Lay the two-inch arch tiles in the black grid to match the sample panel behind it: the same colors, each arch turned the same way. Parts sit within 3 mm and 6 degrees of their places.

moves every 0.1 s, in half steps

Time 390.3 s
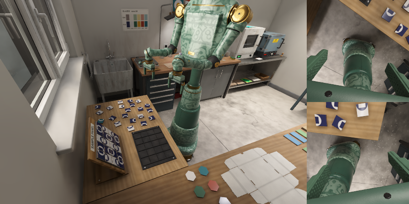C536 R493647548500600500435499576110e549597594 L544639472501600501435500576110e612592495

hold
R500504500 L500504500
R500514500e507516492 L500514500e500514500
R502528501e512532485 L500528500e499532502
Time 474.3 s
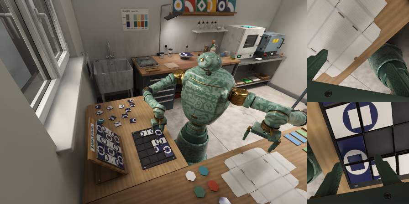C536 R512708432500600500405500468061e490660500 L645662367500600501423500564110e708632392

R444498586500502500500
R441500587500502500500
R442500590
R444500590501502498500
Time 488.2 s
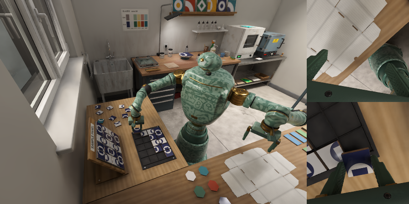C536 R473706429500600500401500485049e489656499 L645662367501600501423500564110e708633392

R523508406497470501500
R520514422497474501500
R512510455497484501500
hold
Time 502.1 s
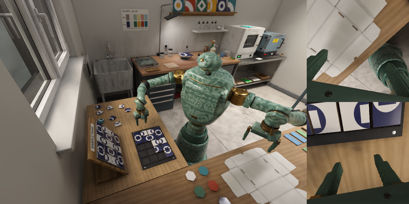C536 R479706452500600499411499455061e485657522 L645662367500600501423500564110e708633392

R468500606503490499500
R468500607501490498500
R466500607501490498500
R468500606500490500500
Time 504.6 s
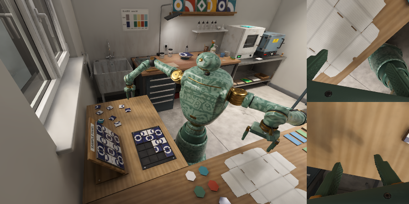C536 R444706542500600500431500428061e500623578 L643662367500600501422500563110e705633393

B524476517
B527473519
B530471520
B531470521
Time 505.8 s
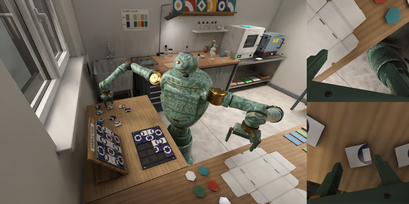C536 R399706511501600500442501419061e449623554 L620662366501600501414500551110e678633401

hold
hold
hold
hold
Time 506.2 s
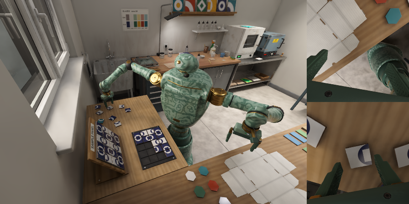C536 R399706511500600500442500419061e449623554 L621662366500600501414500551110e678633400

hold
hold
hold
R498516499
R497532497
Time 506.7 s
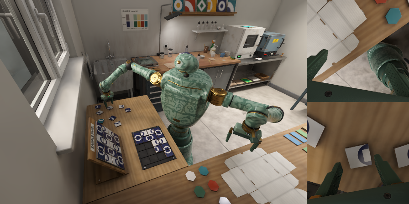C536 R399707510500600500441500419061e449623554 L621662366500600501414500551110e678633400

R499534497
R500526500
R501516503499502502500
R500508500
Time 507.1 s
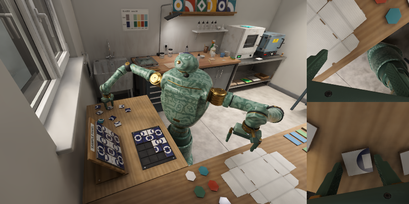C536 R399713510500600500441500419061e447626553 L621662366500600501414500551110e678633400

R500502500500500500500
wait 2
R500498500500500500460
R500498500500500500460
R500500500500500500460
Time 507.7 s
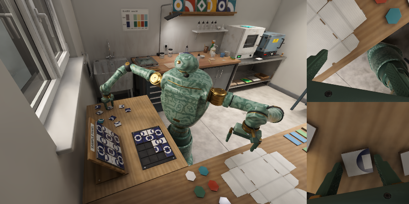C536 R399714510500600500441500419061e447626552 L621662366500600501414500551110e678633400

hold
R502498501
R502498501500500500490
R503494499500500500490
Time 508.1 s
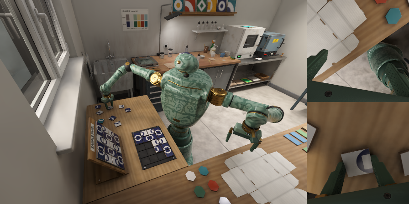C536 R399714510500600500441500419049e447626552 L621662366500600501414500551110e678633400

R507474492500504500490
R518454479500508500500
R542460455500510500500
R562480433500512500500
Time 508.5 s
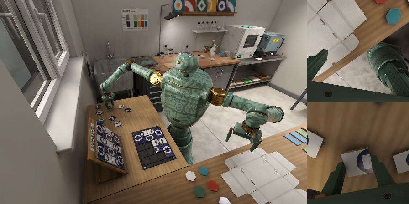C536 R403707505500600500437500422049e448623553 L621662366500600501414500551110e678633400

R571494421500512500500
R573498420499512497500
R573500420499512497500
R573500420500512500500
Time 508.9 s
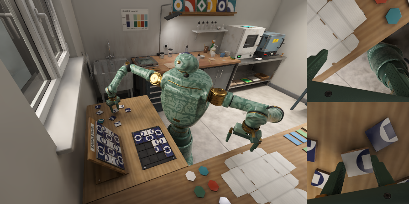C536 R419706488500600500430500428049e446626550 L621662366500600501414500551110e678633400

R574498418500512500500
R574498418498514499500
R574500418500514500500
R574500418500512500500
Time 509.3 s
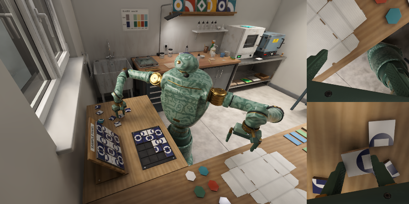C536 R435706470499600500424500435049e440639541 L621662366500600501414500551110e678633400

R574500418500512500500e478568424
R574498418500514500500e483564417
R574498418498514499500e489558407
R573500420499512497500
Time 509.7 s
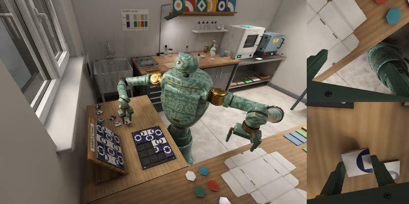C536 R452706452500600500418500443049e436654522 L621662366500600501414500551110e678633400

R573498420501512498500
R574498418500512500500
R574500418500512500500
R573500420498514499500
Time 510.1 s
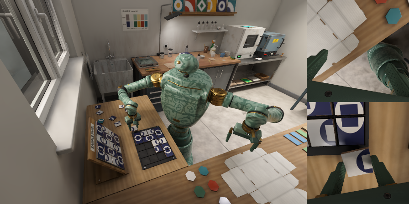C536 R468706434500600501413500450049e438661499 L621662366500600501414500551110e678633400

R575498421498514499500
R575498421498512499500e537512398
R573498420500512500500e544510401
R573500422500512500500e550506408
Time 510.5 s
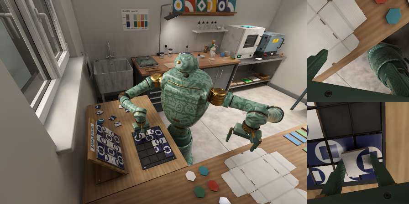C536 R484706416500600501409500459049e446662476 L621662366500600501414500551110e678633400

R566508428498512499500
R555516441498512499500
R532510465498508499500
hold
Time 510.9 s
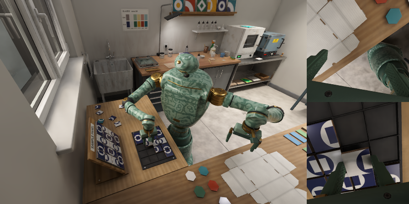C536 R495708403499600501406500466049e455663462 L621662366500600501414500551110e678633400

hold
hold
hold
R500500500
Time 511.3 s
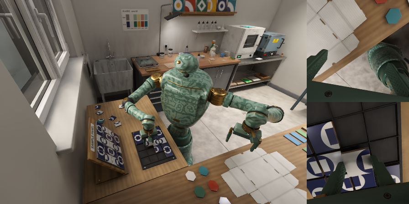C536 R495708403500600500406500466049e455664462 L621662366500600501414500551110e678633400

R500506500
R498516499
R498518499
R500512500
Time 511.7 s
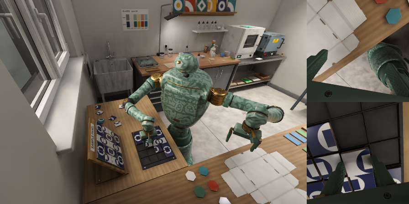C536 R495711403500600500406500466049e456665463 L621662366500600501414500551110e678633400

R500506500500502500512
hold
R499500502500500500500
hold
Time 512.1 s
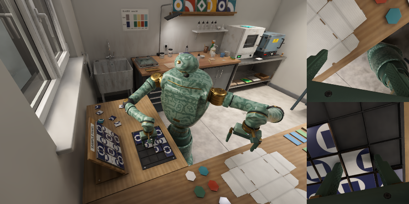C536 R495712403500600500406500467061e456666463 L621662366500600501414500551110e678633400

R493490514
R478472539500502500500
R463468561500504500500
R453482579500504500500e450490574
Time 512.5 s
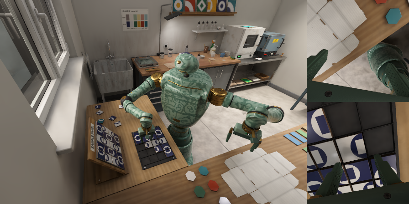C536 R491708410500600500405500468061e450662469 L621662366500600501414500551110e678633400

R447496587500504500500e453498589
R445500593502504501500e457496597
R445500593502506501500
R445502593
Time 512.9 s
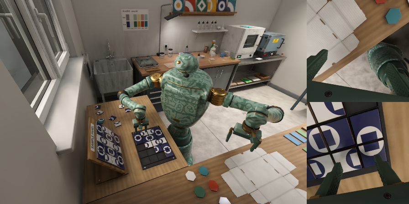C536 R479707430499600499404499472061e440662490 L621662366500600501414500551110e678633400

R445500595501504498500
R445500595501504498500
R445500595502506501500
R445500593502506501500
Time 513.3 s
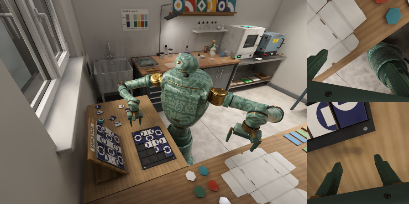C536 R467707450500600499403500475061e436655515 L621662366500600501414500551110e678633400

R443500592
R443500592502504501500
R446500591500506500500
R446500591500506500500
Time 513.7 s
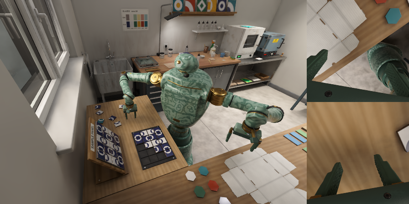C536 R455707470500600500402500478061e440640539 L621662366500600501414500551110e678633400

R445500593
R445500593502504501500
R446500591500506500500
R444500590e551442548
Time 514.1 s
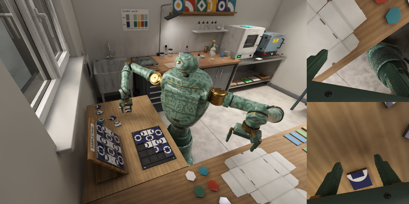C536 R443708490500600500402500482061e450621555 L621662366500600501414500551110e678633400

R444500590500504500500e548456543
R446500591502504501500e543464535
R449506588502504501500e534478525
R453516577500504500500
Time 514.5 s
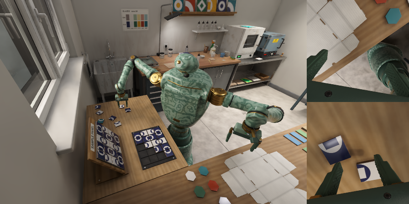C536 R431708509500600500401500485061e459614563 L621662366500600501414500551110e678633400

R468518554500504500500
R484508526
hold
hold
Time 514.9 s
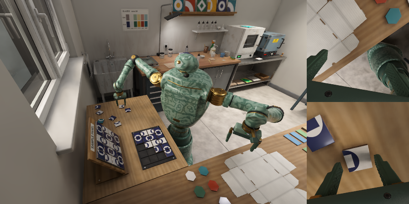C536 R426710517500600500401500487061e461613564 L621662366500600501414500551110e678633400

hold
hold
R501510498500498500500
R501520496500496500500
